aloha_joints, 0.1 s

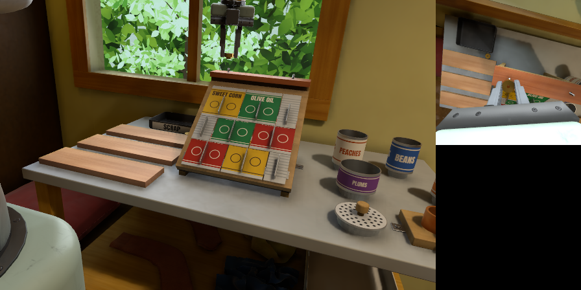R joints 1 61 -7 30 9 81 -23, 781 -23 285, 13 4 -99, 31 -95 0, 25. Torso joints 575. Base. Camera -46 -257 326, 90 27 -34, 31 -95 6
[0.013, 1.068, -0.126, 0.526, 0.164, 1.420, -0.395, 0.23, 0.575, 0.000, 0.000, 0.000]

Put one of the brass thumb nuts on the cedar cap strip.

[0.013, 1.069, -0.126, 0.531, 0.164, 1.414, -0.397, 0.00, 0.575, 0.000, 0.000, 0.000]
